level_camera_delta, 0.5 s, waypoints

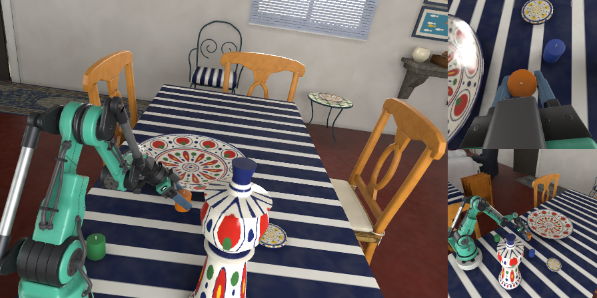R -29 518 741, 69 71 17, 24 0 -97, 39. Camera 598, 6 44 90, 99 -13 0

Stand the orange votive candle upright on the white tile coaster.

R688507493500533500461
